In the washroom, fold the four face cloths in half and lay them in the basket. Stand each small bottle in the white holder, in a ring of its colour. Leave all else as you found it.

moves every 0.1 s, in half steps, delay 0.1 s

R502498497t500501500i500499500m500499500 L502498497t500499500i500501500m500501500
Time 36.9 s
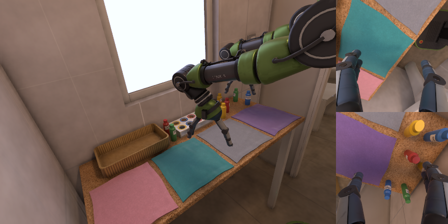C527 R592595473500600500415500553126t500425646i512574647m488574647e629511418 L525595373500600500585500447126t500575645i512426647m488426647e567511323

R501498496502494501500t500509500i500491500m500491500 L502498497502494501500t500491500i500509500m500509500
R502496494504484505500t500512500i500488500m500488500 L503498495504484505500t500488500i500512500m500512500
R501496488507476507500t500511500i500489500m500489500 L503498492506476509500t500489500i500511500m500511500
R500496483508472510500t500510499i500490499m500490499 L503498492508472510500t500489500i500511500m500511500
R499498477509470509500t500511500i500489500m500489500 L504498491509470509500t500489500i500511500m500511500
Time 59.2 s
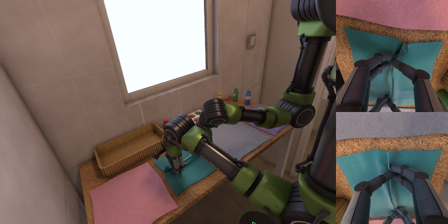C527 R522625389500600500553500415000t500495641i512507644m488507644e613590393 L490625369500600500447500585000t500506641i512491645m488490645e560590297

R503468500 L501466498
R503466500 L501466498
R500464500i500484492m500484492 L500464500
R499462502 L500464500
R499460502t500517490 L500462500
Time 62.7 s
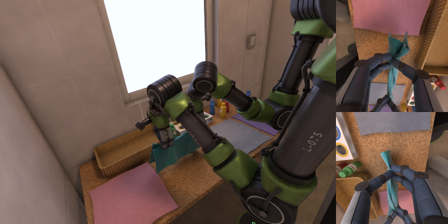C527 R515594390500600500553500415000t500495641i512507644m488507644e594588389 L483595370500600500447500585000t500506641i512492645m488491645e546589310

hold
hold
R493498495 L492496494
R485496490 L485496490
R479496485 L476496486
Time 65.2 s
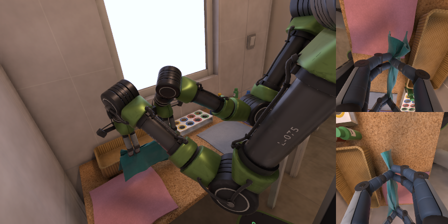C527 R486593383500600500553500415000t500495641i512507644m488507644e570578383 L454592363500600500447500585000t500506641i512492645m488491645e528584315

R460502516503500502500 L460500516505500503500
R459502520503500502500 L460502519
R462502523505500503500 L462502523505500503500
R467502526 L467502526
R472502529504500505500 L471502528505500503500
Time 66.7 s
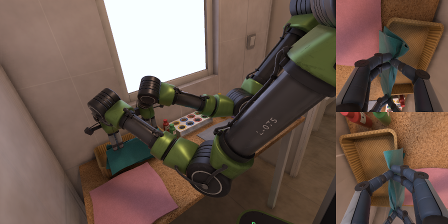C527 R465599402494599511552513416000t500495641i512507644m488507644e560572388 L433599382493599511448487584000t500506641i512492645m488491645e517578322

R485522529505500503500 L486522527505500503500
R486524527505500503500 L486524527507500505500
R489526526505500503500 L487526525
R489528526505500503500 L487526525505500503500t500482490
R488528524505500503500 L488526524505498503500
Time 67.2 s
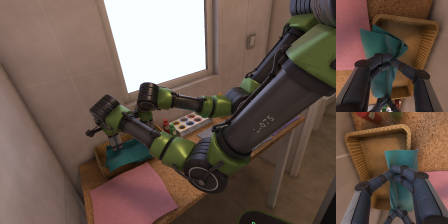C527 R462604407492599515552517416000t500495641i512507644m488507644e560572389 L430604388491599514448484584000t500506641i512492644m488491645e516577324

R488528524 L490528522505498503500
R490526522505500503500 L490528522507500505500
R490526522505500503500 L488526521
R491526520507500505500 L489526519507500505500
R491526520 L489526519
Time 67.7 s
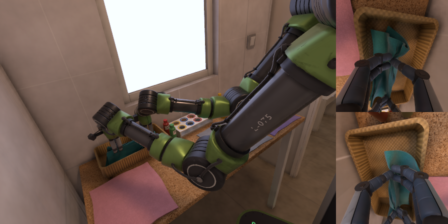C527 R459610412490598518552521417000t500495641i512507644m488507644e559571391 L427610393489598518448479583000t500506641i512492644m488491645e515576325

R491526520505500503500 L492526519507500505500
R492526519505500506500 L492524519507500505500
R492522519 L492522519507500505500
R492520519505500503500 L489518519
R491514520505500503500 L491514520505500503500m500517492
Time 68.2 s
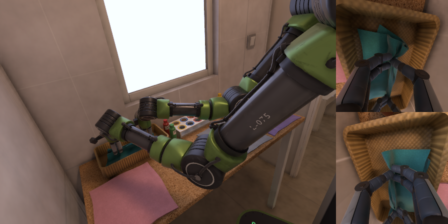C527 R456616417487597522551525418000t500495641i512507644m488507644e559571392 L424616397487597522449475582000t500505641i512492644m488491645e515576326

R491512520505500503500 L491512520505500503500
R490510522505500503500 L491510520i500517492
R490508522 L491506520503500502500
R490506522503500502500 L488504521503500502500t500485492
R491504520503500502500 L489502519m500513494
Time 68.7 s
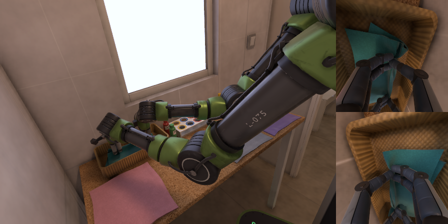C527 R453619421485596525550529419000t500495641i512507644m488507644e557570393 L422619401485596524449471581000t500502640i512495644m488495643e513574328

L494502513502500504500
Li500515493
R503498502 Lt500484490m500514493
Li500516492
hold
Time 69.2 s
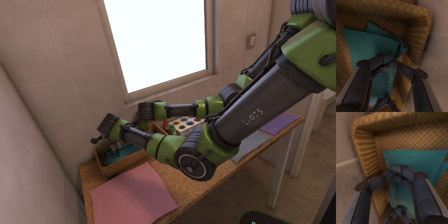C527 R452620424484595526550531419000t500495641i512507644m488507644e556569394 L420620404483595526450469581000t500502641i512495644m488496644e511573329

R503498500
R505490496 L502490497
R507480493 L506480492498500499500
R511472491498500499500 L508472489
R511468488 L509468487
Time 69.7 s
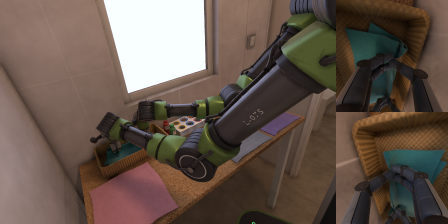C527 R452618423484595526550530419000t500495641i512507644m488507644e557569393 L420617403484595526450470581000t500502641i512495644m488496644e512573328

R511466488 L509466487497500498500
R512464486498500499500 L510464485
R512462486496500499500 L510462485498500496500
R513460485 L511460484
R513458485497500498500 L513458485497500498500
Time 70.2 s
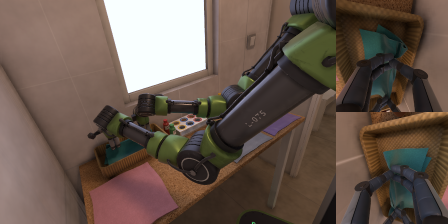C527 R454610420485596524550528418000t500495641i512507644m488507644e558570393 L422610400485596524449472581000t500502641i512495644m488496644e513574327

R514458483 L514456483
R513456485 L513454485497500498500
R513454485498500499500 L511454484
R513454485497500498500 L511452484497500498500
R514454483 L513454482
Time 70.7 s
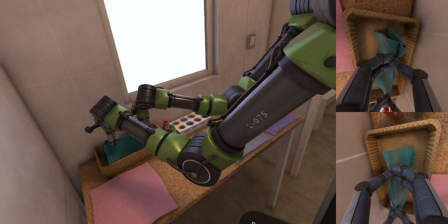C527 R456602416486596523551527418000t500495641i512507644m488507644e558571392 L424602397487596523449474582000t500502641i512495644m488496644e513575326

R515456481497500498500 L513454482
R515456481 L514456480497500498500
R515458481 L514458480
R515462481498500499500 L514460480
R517464483 L517464480
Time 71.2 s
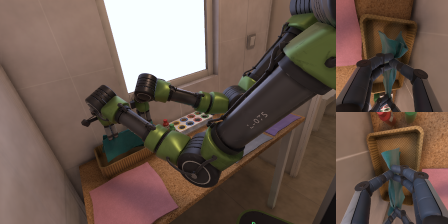C527 R459592412487597521551525418000t500495641i512507644m488507644e558570390 L427593393488597521449476582000t500502641i512495644m488496644e513575326

R518466481 L518466481
R520470482 L518468481
R520472482 L518472481
R519476484 L519476484
R518478485 L518478485
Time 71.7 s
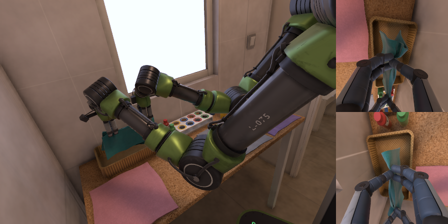C527 R462586408487597521551524418000t500495641i512507644m488507644e558570389 L430586388488597521449476582000t500502641i512495644m488496644e513575325

R513484492 L511484491
hold
hold
hold
hold
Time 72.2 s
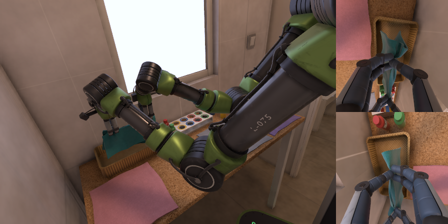C527 R464584407487597521551524418000t500495641i512507644m488507644e558570388 L432584387488597521449476582000t500502641i512495644m488496644e514576324

hold
hold
hold
hold
hold
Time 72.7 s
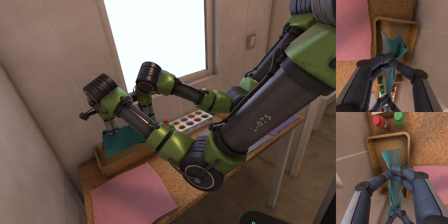C527 R464584407487597521551524418000t500495641i512507644m488507644e558570388 L432584387488597521449476582000t500502641i512495644m488496644e514576324

hold
hold
hold
hold
hold
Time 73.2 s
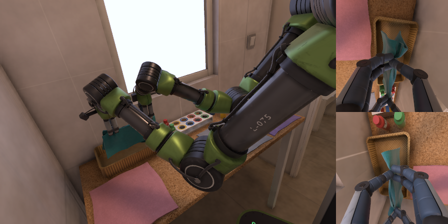C527 R464584407487597521551524418000t500495641i512507644m488507644e558570388 L432584387488597521449476582000t500502641i512495644m488496644e514576324

hold
hold
hold
hold
hold
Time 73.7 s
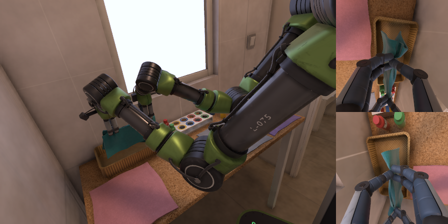C527 R464584407487597521551524418000t500495641i512507644m488507644e558570388 L432584387488597521449476582000t500502641i512495644m488496644e514576324

hold
R512498494502500501500 L510498492
R520498485 L520498485500500503500
R528498478503500502500 L528498478502498504500
R530498477 L530498475
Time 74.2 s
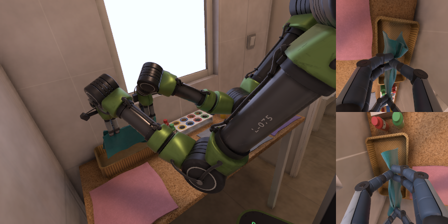C527 R465584405487597521551525418000t500495641i512507644m488507644e559571387 L434584386487597521449475582000t500502641i512495644m488496644e515577323

R533498477503500502500 L532498476503500502500
R533500477 L533498477
R535500478503500502500 L532498478503500502500
R535500481 L535498478503500502500
R537498482503500502500 L537498482503500502500
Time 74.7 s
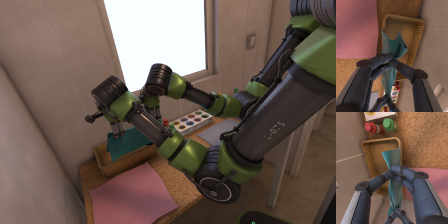C527 R472584400485596523551528419000t500495641i512507644m488507644e565575385 L440583380485596523449472581000t500502641i512495644m488496644e521581319

R537498485503500502500 L537498485503500502500
R537498489504500501500 L537500489503500502500
R536500494504500501500 L536500494503500502500
R537500499503500502500 L538500497503500502500
R539502503503500502500 L539500503
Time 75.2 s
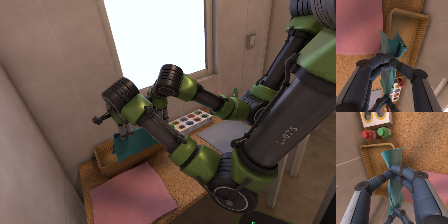C527 R479584397484595526551531419000t500495641i512507644m488507644e571578384 L447584378484595526449469581000t500502641i512495644m488496644e528584315

R543502508 L543502508503500502500
R545504512503500502500m500484492 L545502512
R550506515 L549506514503500502500
R552508517504500501500 L550506515
R552508519 L552508519503500502500
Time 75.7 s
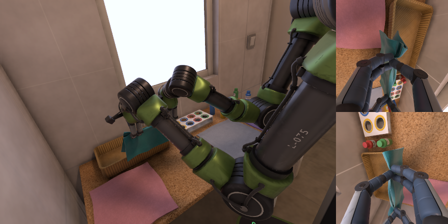C527 R488585399482594528550533420000t500495641i512507644m488507644e579582385 L457585380482594528450467580000t500502641i512495644m488496643e535587313

R554510521503502502500 L552510519
R553512522503502502500 L554512521503500502500
R554514521 L552514519503500502500
R551514518504500501500 L549514517
R547516516 L546518515503500502500
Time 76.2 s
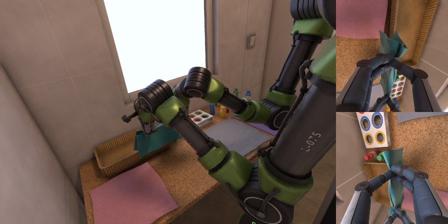C527 R500587404481593530549536421000t500495641i512507644m488507644e590586388 L468587384481593530450464579000t500502641i512495644m488496643e544589310

R541520511505500503500 L541520511503500502500
R538524509505500503500 L538524509505500503500
R535532505507500505500 L535532505507500505500
R534540504509500504500 L532540503508500506500
R528544498509500504500 L527544497510500507500
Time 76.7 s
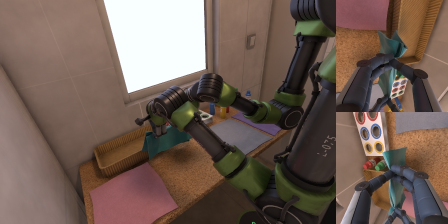C527 R508593406479592534548540422000t500495641i512507644m488507644e601589390 L476593387478592533451460578000t500502641i512495644m488496643e552590305

R522544493510500507500 L522544493511500505500
R520542485510500507500 L519542484511500505500
R520540478511500508500 L519538477510500507500
R521536470511500508500 L519536469511500508500
R522534469511500508500 L521534466511500508500
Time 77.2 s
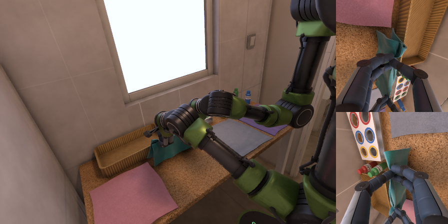C527 R513603403474587542546549426000t500495641i512507644m488506644e613590392 L481603384474588541454452574000t500502641i512495644m488496643e565590293

R523532467511500505500 L521532466511500508500
R523532467511500505500 L521532466511500508500
R522530469511500505500 L520530468513500506500
R521530470510500507500 L520530468513500506500
R519528469510500507500 L522528469511500508500t500487492m500513493
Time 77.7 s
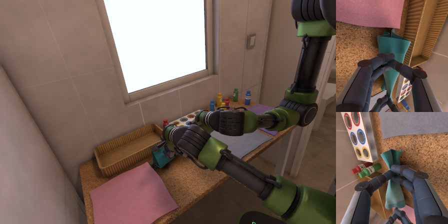C527 R517609397470582548544557430000t500495641i512506644m488506644e617590394 L485609377470583548456444570000t500499639i512498643m488497643e574588286

R520528468510500507500 L521528470510500507500
R518520474508500506500 L517522475508498506500t500507507i500498504m500498504
R511512484 L511512484
Lm500499503
R501500498 Lt500497499i500505498m500505498
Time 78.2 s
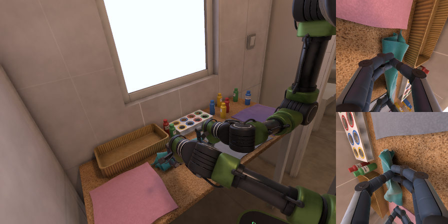C527 R520614392467578553541563434000t500495641i512506644m488506644e619590395 L488614372466578553458438566000t500504644i512495647m488495647e584585280

Lt500496498
R502500501 Lt500499500i500502499m500502499
Lt500499500i500502499m500502499
R503500500 Lt500499500
hold
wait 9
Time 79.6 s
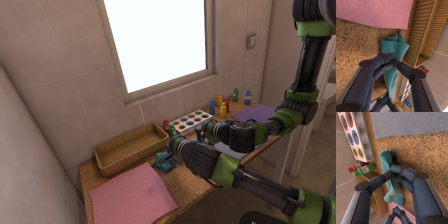C527 R520614392467578553541562434000t500495641i512506644m488506644e619590395 L488614372466578553458438566000t500504645i512496647m488496646e584584280

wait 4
R502498501495500497500 L499498504495500497500
R500498500489500492500 L494496508489500492500
R499498502482500490500 L490494515482502490500i500502499
R500498500479500488500 L487494515478502487500
R502498501476500486500 L486496517476500486500
R502498501474500484500 L486496517474500484500
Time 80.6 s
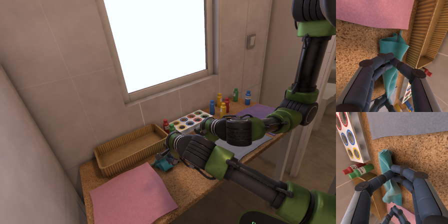C527 R520614392471584546544554429000t500495641i512506644m488506644e618590395 L487613374471584546456446571000t500504645i512496647m488496646e578587283

R502498501473500483500 L487496518473500483500
R500498500473500483500 L487496518474500482500
R500498500473500483500 L487498518474500482500
R500500500473500483500 L487500518473500483500
R503502500473500483500 L489504516473500483500
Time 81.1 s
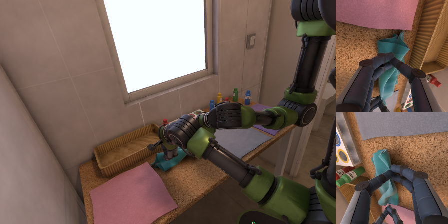C527 R520614392483595528550533420000t500496641i512506644m488506644e615590393 L483613377483594528450467580000t500504645i512496647m488496646e565590293

R503502500473500483500 L490508515473500483500
R504504498474500484500 L491512513474500484500
R504504498476500486500 L491514513476500486500
R504504498479500488500 L492516511478500487500
R503504500484500489500 L495514511481500489500
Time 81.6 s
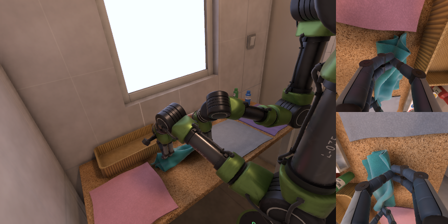C527 R520615391495600508553510416000t500496641i512506644m488506644e611590392 L481616380495599509447490584000t500504645i512496647m488496646e553590304

R501502498489500492500 L497510508t500494497i500506497m500506497
L500504503495500497500t500484491i500514493m500514493
Lt500476484i500521488m500521488
hold
Li500520489m500519489
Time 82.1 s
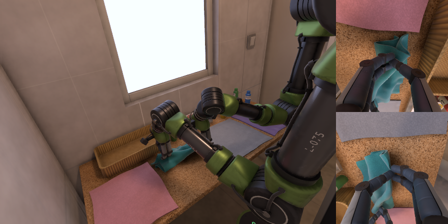C527 R521616391500600500553500415000t500496641i512506644m488506644e609590392 L480618381500600500447500585000t500501643i512498646m488498645e548589309

Lm500518490
Li500518490
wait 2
Lt500481487
L503502500
L502506501
L502510501
L501510498
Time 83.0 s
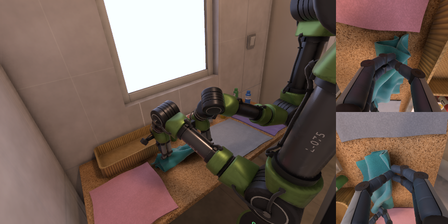C527 R521616391500600500553500415000t500496641i512506644m488506644e609590392 L480618381500600500447500585000t500500642i512500645m488500645e548589309

L501510498
L501510498
L503510500
L503512500
L503512500
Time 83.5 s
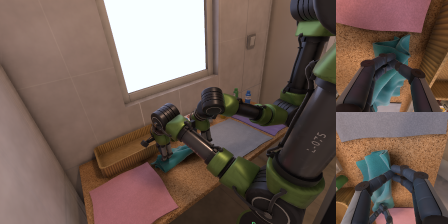C527 R521616391500600500553500415000t500496641i512506644m488506644e609590392 L480621381500600500447500585000t500500642i512500645m488500645e549589308

L501510498
L501508498
L500506500
L502506501
hold
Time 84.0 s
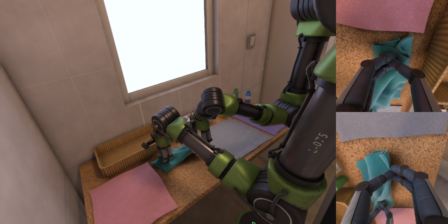C527 R521616391500600500553500415000t500496641i512506644m488506644e609590392 L480623381500600500447500585000t500500642i512500645m488500645e549590308

L501506498
L501506498
L501508498
L503498500
hold
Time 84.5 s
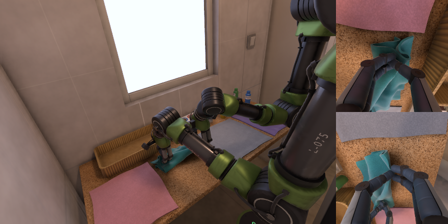C527 R521616391500600500553500415000t500496641i512506644m488506644e609590392 L480624381500600500447500585000t500500642i512500645m488500645e549590308

hold
L500500500
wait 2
L502500497
L505500493
L507500490
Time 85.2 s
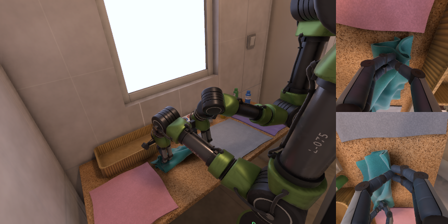C527 R521616391500600500553500415000t500496641i512506644m488506644e609590392 L480624381500600500447500585000t500500642i512500645m488500645e549590308

L509500487
L509500487
L509500487
L511500488
L511500488
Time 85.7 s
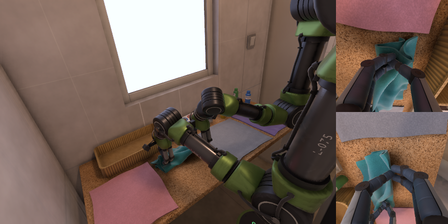C527 R521616391500600500553500415000t500496641i512506644m488506644e609590392 L482624379500600500447500585000t500500642i512500645m488500645e551590306

L509500487
L509502487
L509502487
L509502487
L508502489
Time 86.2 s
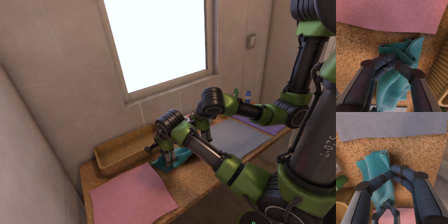C527 R521616391500600500553500415000t500496641i512506644m488506644e609590392 L483624376500600500447500585000t500500642i512500645m488500645e553590304

L508502489
L509502487
L509502487
L509502487
L509502487
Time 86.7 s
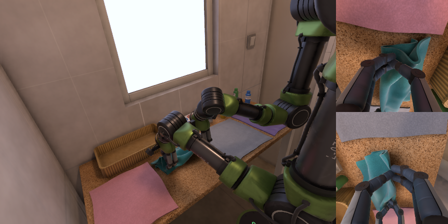C527 R521616391500600500553500415000t500496641i512506644m488506644e609590392 L485625374500600500447500585000t500500642i512500645m488500645e555590301

L508502489
hold
hold
hold
L501496498
L500492500
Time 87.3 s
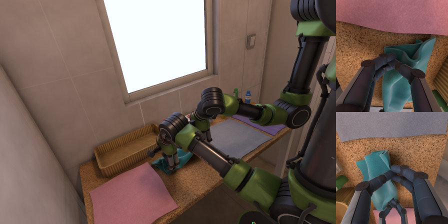C527 R521616391500600500553500415000t500496641i512506644m488506644e609590392 L486625372500600500447500585000t500500642i512500645m488500645e557590300

L500488500
L499488502t500481488m500516491
Lt500491494i500507495m500507495
L500494500t500510501i500489500m500489500
Lt500520503i500477501m500481501
